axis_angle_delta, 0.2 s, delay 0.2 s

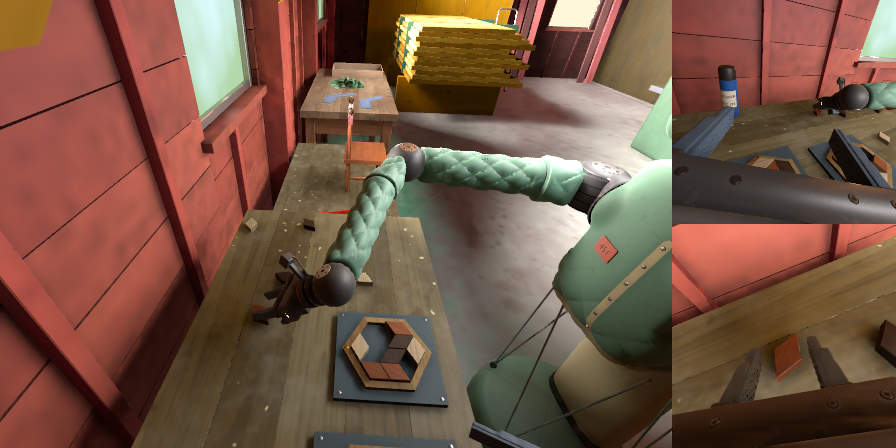R 996 46 50, 77 -24 -59, -30 -96 1, 53. L 699 444 239, 85 -51 -11, -52 -85 -12, 110. Base. Camera 857 552 657, -4 -81 -59, -100 3 3

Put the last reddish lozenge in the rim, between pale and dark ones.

right position: 0.9 -0.3 -1.1; rotation: 0.01 0.04 -1.00 4.2
left position: 0.0 0.0 0.0; rotation: 0.39 -0.88 -0.26 0.1
base: 0.0 0.0 0.0
